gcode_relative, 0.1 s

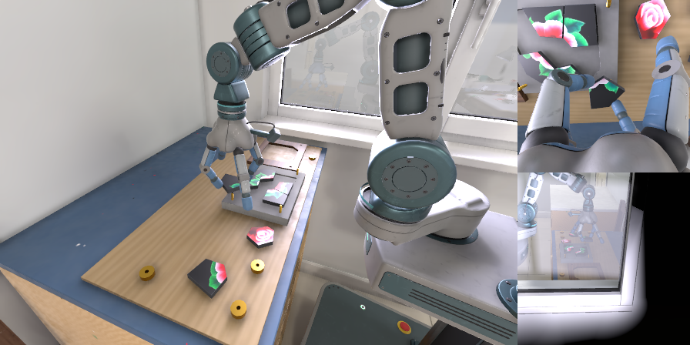R 499 148 82, 0 0 -100, 63 78 1, 50, tips 0 -34 157, 110 0 149, 0 34 157, -116 0 145. Base. Camera 216 545 393, 40 -76 -51, -87 -49 4

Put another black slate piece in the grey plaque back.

G91 G1 X-10.5 Y-9.2 Z-3.4 A-0.1 B0.1 C9.5 S35.0
